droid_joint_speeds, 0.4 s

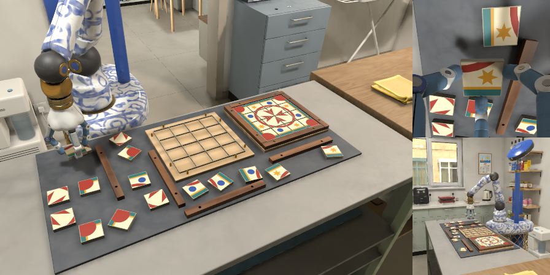R joints -50 20 -77 130 25 48 -113, 363 -110 74, 0 -1 -100, 37 93 -1, 50, tips 0 -35 147, 32 20 147, -23 14 146. Torso joints 520. Base. Camera 1181 -119 680, -70 37 -61, 46 89 1

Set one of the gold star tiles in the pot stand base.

[-0.74, 0.55, -0.23, -0.14, 0.60, 0.34, 1.81, 0.75, 0.000, 0.000, 0.000, 0.000, 0.002, 0.000, -0.001, 0.004, 0.001, 0.000, 0.000, 0.000, 0.000]
